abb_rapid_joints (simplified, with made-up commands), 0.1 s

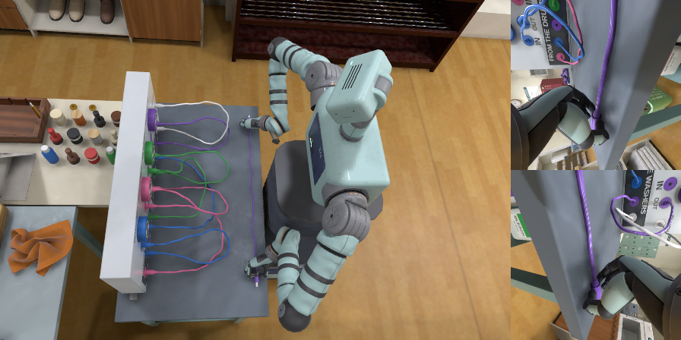R joints 29 63 -100 126 25 -125 128, 227 -353 1, 3 -66 -75, 100 4 0, 6, tips 14 25 90, 15 51 91, 5 37 63. L joints 32 54 -102 125 41 -141 140, 226 311 2, 0 66 -75, -100 0 0, 7, tips 14 -25 90, 15 -51 91, 6 -37 63. Torso joints 329. Base. Camera 412 526 1382, -13 -42 -90, -99 4 12
T_ROB_R: MoveAbsJ [28.9,63.0,-100.1,125.7,25.4,-125.0,128.2], v10, fine, tool0;
T_ROB_R: g_MoveTo 6.0;
T_ROB_R: Set_thumb [14.1,25.5,90.2];
T_ROB_R: Set_index [15.0,51.5,91.2];
T_ROB_R: Set_middle [5.5,36.6,62.5];
T_ROB_L: MoveAbsJ [31.9,54.3,-101.6,125.1,40.8,-140.5,140.1], v10, fine, tool0;
T_ROB_L: g_MoveTo 6.5;
T_ROB_L: Set_thumb [14.3,-25.0,90.1];
T_ROB_L: Set_index [15.0,-51.3,91.4];
T_ROB_L: Set_middle [5.6,-37.0,62.7];
Set_torso [328.7];
Set_base [0.0,0.0,0.0];

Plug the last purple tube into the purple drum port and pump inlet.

T_ROB_R: MoveAbsJ [28.8,63.1,-100.0,125.9,25.5,-125.1,128.1], v10, fine, tool0;
T_ROB_R: g_MoveTo 0.0;
T_ROB_R: Set_thumb [15.6,34.7,85.7];
T_ROB_R: Set_index [16.5,42.9,86.7];
T_ROB_R: Set_middle [5.5,36.6,60.1];
T_ROB_L: MoveAbsJ [31.7,54.5,-101.2,125.5,41.0,-140.9,140.1], v20, fine, tool0;
T_ROB_L: g_MoveTo 0.0;
T_ROB_L: Set_thumb [15.3,-33.8,86.5];
T_ROB_L: Set_index [16.5,-42.7,86.8];
T_ROB_L: Set_middle [5.6,-37.0,60.3];
Set_base [0.0,-0.1,0.0];
